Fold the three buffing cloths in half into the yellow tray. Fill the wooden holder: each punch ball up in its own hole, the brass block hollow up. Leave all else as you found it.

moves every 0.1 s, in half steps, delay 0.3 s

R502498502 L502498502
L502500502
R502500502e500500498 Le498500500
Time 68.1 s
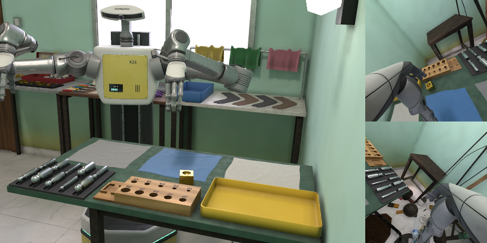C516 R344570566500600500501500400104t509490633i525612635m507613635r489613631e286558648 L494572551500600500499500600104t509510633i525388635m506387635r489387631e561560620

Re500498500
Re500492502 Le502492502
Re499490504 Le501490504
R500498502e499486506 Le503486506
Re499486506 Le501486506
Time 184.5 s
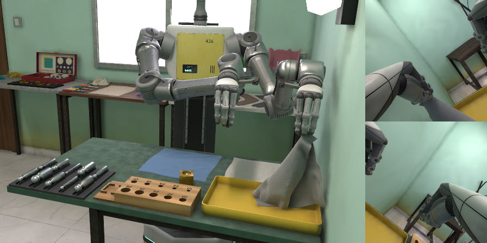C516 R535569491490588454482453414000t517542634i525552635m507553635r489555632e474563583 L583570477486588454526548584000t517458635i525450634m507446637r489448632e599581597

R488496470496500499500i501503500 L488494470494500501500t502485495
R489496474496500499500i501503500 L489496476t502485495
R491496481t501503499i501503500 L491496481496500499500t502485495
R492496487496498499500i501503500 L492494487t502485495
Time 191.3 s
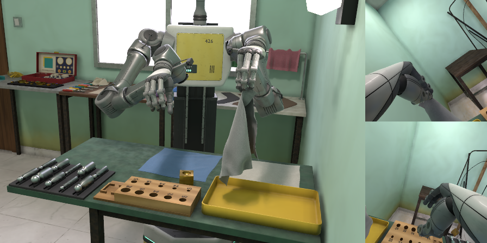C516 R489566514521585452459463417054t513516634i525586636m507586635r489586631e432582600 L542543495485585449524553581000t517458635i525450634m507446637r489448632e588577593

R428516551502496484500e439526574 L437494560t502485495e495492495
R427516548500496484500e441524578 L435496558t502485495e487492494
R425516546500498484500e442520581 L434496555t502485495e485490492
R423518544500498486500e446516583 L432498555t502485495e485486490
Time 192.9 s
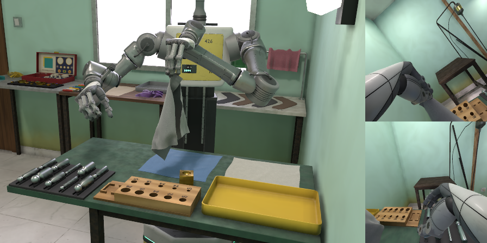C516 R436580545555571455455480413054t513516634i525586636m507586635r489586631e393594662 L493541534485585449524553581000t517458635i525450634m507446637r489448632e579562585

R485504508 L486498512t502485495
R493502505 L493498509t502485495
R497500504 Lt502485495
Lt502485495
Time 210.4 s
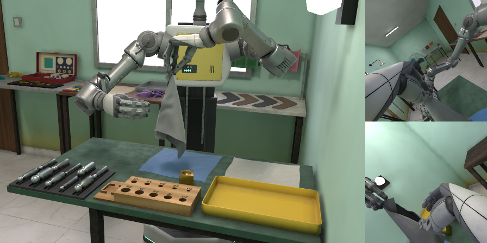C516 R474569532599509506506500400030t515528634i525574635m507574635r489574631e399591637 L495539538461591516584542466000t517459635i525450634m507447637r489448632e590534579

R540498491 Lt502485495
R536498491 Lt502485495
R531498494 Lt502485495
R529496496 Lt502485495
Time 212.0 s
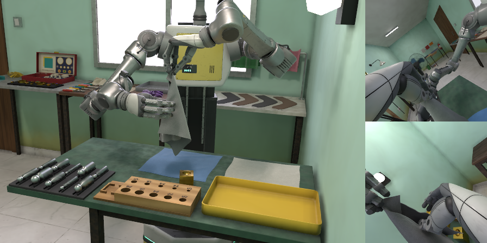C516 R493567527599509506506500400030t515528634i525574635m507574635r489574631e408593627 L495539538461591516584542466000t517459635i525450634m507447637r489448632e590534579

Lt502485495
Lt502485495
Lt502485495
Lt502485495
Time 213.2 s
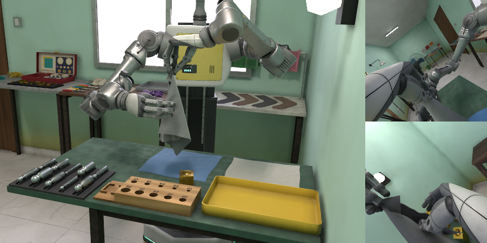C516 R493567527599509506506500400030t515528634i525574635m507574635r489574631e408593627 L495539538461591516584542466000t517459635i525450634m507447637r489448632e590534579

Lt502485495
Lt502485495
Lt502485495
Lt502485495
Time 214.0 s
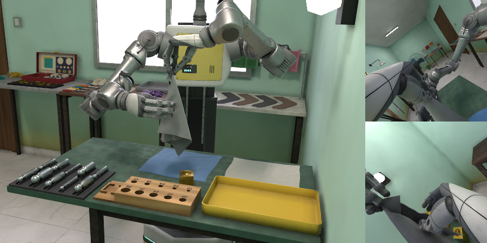C516 R493567527599509506506500400030t515528634i525574635m507574635r489574631e408593627 L495539538461591516584542466000t517459635i525450634m507447637r489448632e590534579

Lt502485495
Lt502485495
R502502502 Lt502485495
R502508500 Lt502485495
R500516500 Lt502485495
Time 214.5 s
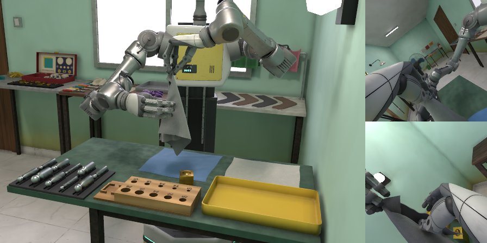C516 R493567527599509506506500400030t515528634i525574635m507574635r489574631e408593627 L495539538461591516584542466000t517459635i525450634m507447637r489448632e590534579

R500526498 Lt502485495
R500532498 Lt502485495
R500534498 Lt502485495
R498534498 Lt502485495
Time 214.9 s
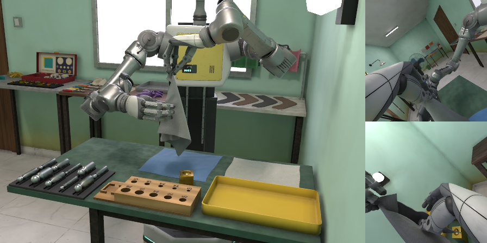C516 R493570526599509506506500400030t515528634i525574635m507574635r489574631e409593627 L495539538461591516584542466000t517459635i525450634m507447637r489448632e590534579

R498534498 Lt502485495
R498534498 Lt502485495
R500532498 Lt502485495
R500528498 Lt502485495
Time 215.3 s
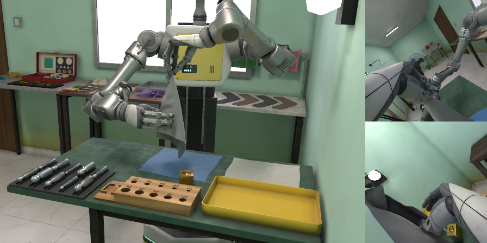C516 R492577525599509506506500400030t515528634i525574635m507574635r489574631e410595628 L495539538461591516584542466000t517459635i525450634m507447637r489448632e590534579

R500524500 Lt502485495
R500518500 Lt502485495
R500512502 Lt502485495
R502506502 Lt502485495
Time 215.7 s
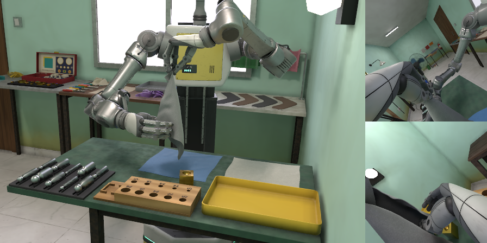C516 R492584524599509506506500400030t515528634i525574635m507574635r489574631e412597629 L495539538461591516584542466000t517459635i525450634m507447637r489448632e590534579

Lt502485495
Lt502485495
Lt502485495
Lt502485495
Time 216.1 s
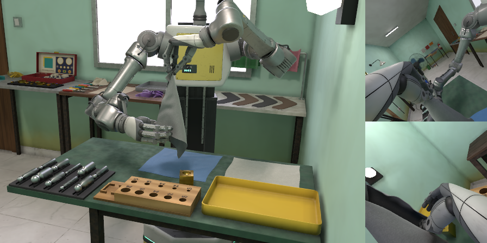C516 R492586524599509506506500400030t515528634i525574635m507574635r489574631e413599630 L495539538461591516584542466000t517459635i525450634m507447637r489448632e590534579

Lt502485495
Lt502485495
Lt502485495
Lt502485495
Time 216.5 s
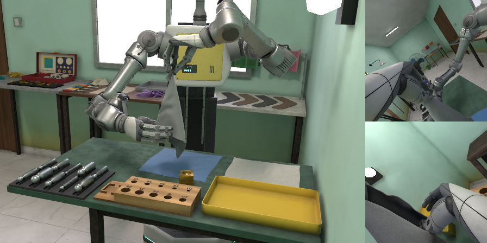C516 R492586524599509506506500400030t515528634i525574635m507574635r489574631e413599630 L495539538461591516584542466000t517459635i525450634m507447637r489448632e590534579

Lt502485495
Lt502485495
Lt502485495
Lt502485495
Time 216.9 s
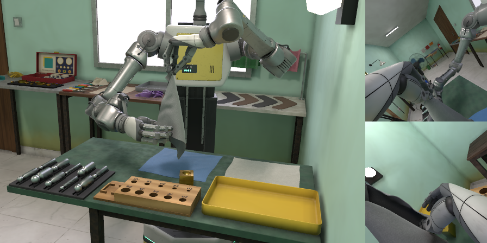C516 R492586524599509506506500400030t515528634i525574635m507574635r489574631e413599630 L495539538461591516584542466000t517459635i525450634m507447637r489448632e590534579

Lt502485495
Lt502485495
Lt502485495
Lt502485495
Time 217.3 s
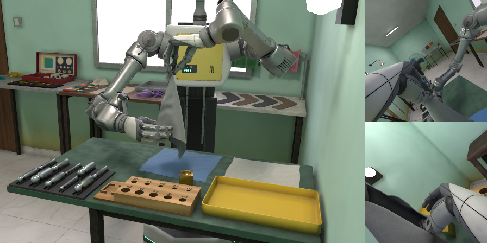C516 R492586524599509506506500400030t515528634i525574635m507574635r489574631e413598630 L495539538461591516584542466000t517459635i525450634m507447637r489448632e590534579

Lt502485495
Lt502485495
Lt502485495
Rt500501500i500498500m500498500r500497500 Lt502485495
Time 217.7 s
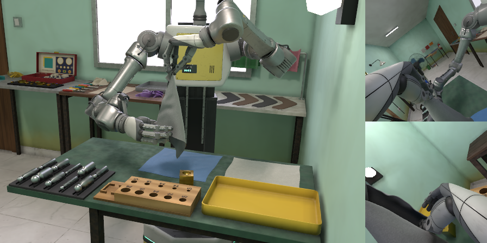C516 R492586524599509506506500400030t515528634i525574635m507574635r489574631e413598630 L495539538461591516584542466000t517459635i525450634m507447637r489448632e590534579

R497498504t501504500i500495500m500495500r500495500 Lt502485495
R495498505r500495500 Lt502485495
R491500507t501504500i500495500m500495500r500495500e492494501 Lt502485495
R489500509t500503500i500495500m500495500r500495500 Lt502485495
R487500508t500503500i500495500m500495500r500495500 Lt502485495
R489498509t500503500i500495500m500495500r500494500 Lt502485495
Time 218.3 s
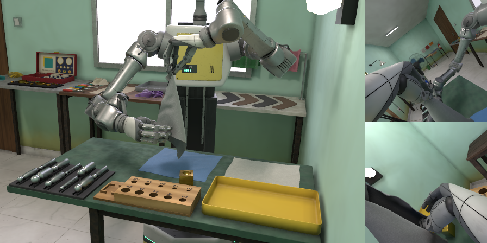C516 R491586525599509505506500400023t515531634i525570635m507570635r489570632e412598631 L495539538461591516584542466000t517459635i525450634m507447637r489448632e590534579

R489500509t501503500i500495500m500495500r500494500 Lt502485495
R488500510t501504500i500495500m500495500r500494500 Lt502485495
R491500509i500494500m500495500r500494500 Lt502485495
R495498505t501504501i500494500m500495500r500494500 Lt502485495
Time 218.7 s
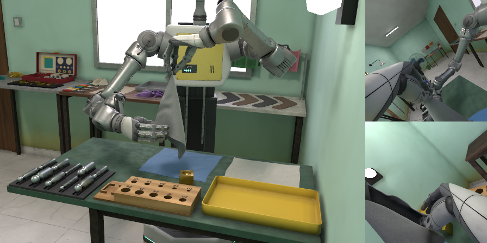C516 R488587526599509505505500400013t516534634i525564636m507564635r489564632e410598632 L495539538461591516584542466000t517459635i525450634m507447637r489448632e590534579

Rt501504501i500494500m500495500r500494500 Lt502485495
Rt501504500i500494499m500494500r500495500 Lt502485495
R502496502t501506500i500495499m500495500 Lt502485495
Rt501507499 Lt502485495
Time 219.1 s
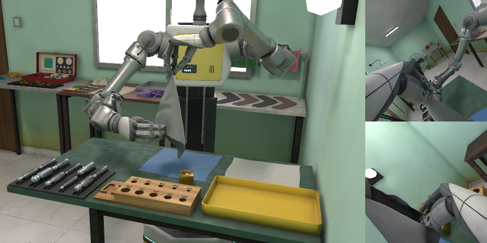C516 R486587527599509505505500400003t517538634i525558636m507558636r489556632e409598634 L495539538461591516584542466000t517459635i525450634m507447637r489448632e590534579

Rt501505498 Lt502485495
Rt502513496i498493497m499494497 Lt502485495
Rt502520493i497490496m499493496 Lt502485495
Rt503523492i497489495m499493496 Lt502485495
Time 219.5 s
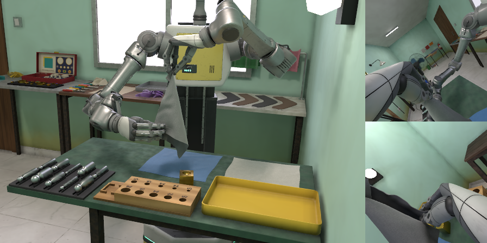C516 R486587527599509506506500400000t517540636i526554636m507554637r489552632e409598634 L495539538461591516584542466000t517459635i525450634m507447637r489448632e590534579

Rt503523492 Lt502485495
Rt503522492 Lt502485495
Rt503522492 Lt502485495
Rt502521492i495490496 Lt502485495
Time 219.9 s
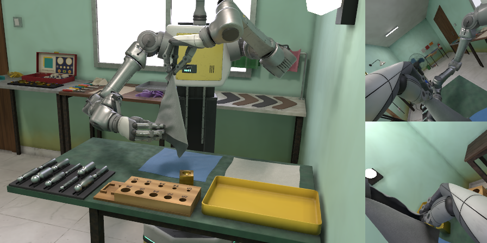C516 R486587527599509506506500400000t517540635i526552635m506552636r489551632e409598634 L495539538461591516584542466000t517459635i525450634m507447637r489448632e590534579

Rt502521493 Lt502485495
Rt502521492 Lt502485495
Rt502521492i496489495 Lt502485495
Rt502520492 Lt502485495
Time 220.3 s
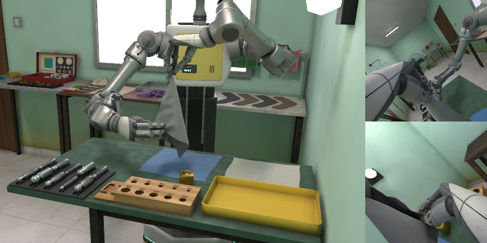C516 R486587527599509506506500400000t517542635i527553635m506552635r489551632e409598634 L495539538461591516584542466000t517459635i525450634m507447637r489448632e590534579

Rt502520492 Lt502485495
Rt502520493 Lt502485495
Rt502520493 Lt502485495
Rt502520493 Lt502485495
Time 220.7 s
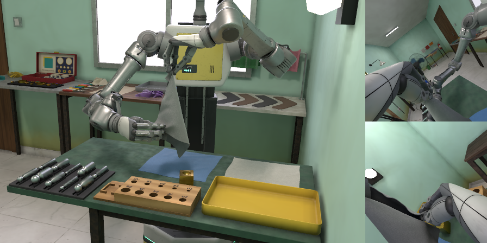C516 R486587527599509506506500400000t517543635i526554636m506552636r489551632e409598634 L495539538461591516584542466000t517459635i525450634m507447637r489448632e590534579

Rt502520493 Lt502485495
Rt502520492 Lt502485495
Rt502520492 Lt502485495
Rt502519492 Lt502485495
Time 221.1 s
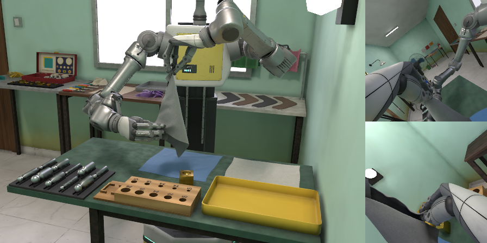C516 R486587527599509506506500400000t517543635i526554636m506552636r489551632e409598634 L495539538461591516584542466000t517459635i525450634m507447637r489448632e590534579

Rt502519493 Lt502485495
Rt502520493 Lt502485495
Rt502520493 Lt502485495
Rt502520493 Lt502485495
Rt502519492 Lt502485495
Rt502519492 Lt502485495
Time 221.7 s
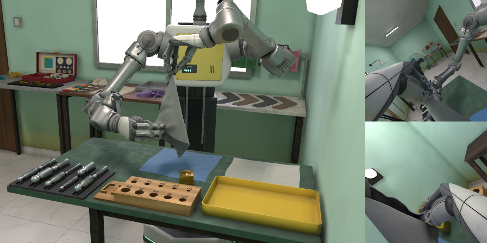C516 R486587527599509506506500400000t517543635i526554636m506552636r489551632e409598634 L495539538461591516584542466000t517459635i525450634m507447637r489448632e590534579

Rt502519492 Lt502485495
Rt502520493 Lt502485495
Rt502520493 Lt502485495
Rt502520493 Lt502485495
Rt502520493 Lt502485495
Rt502519493 Lt502485495
Rt502519492 Lt502485495
Rt502519492 Lt502485495
Rt502519493 Lt502485495
Rt502520493 Lt502485495
Rt502520493 Lt502485495
Rt502520493 Lt502485495
Rt502519493 Lt502485495
Rt502519492 Lt502485495
Rt502519492 Lt502485495
Rt502519493 Lt502485495
Rt502520493 Lt502485495
Rt502520493 Lt502485495
Rt502520493 Lt502485495
Rt502520493 Lt502485495
Rt502519492 Lt502485495
Rt502519492 Lt502485495
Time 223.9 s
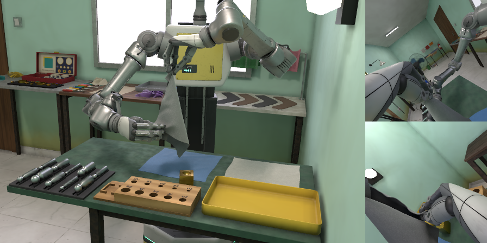C516 R486587527599509506506500400000t517543635i526554636m506552635r489551632e409598634 L495539538461591516584542466000t517459635i525450634m507447637r489448632e590534579

Rt502519492 Lt502485495
Rt502520493 Lt502485495
Rt502520493 Lt502485495
Rt502520493 Lt502485495
Rt502520493 Lt502485495
Rt502519493 Lt502485495
Rt502519492 Lt502485495
Rt502519492 Lt502485495
Rt502519493 Lt502485495
Rt502520493 Lt502485495
Rt502520493 Lt502485495
Rt502520493 Lt502485495
Rt502519493 Lt502485495
Rt502519492 Lt502485495
Rt502519492 Lt502485495
Rt502519493 Lt502485495
Rt502520493 Lt502485495
Rt502520493 Lt502485495
Rt502520493 Lt502485495
Rt502519493 Lt502485495
Rt502519492 Lt502485495
Rt502519492 Lt502485495
Rt502519493 Lt502485495
Rt502520493 Lt502485495
Rt502520493 Lt502485495
Rt502520493 Lt502485495
Rt502520493 Lt502485495
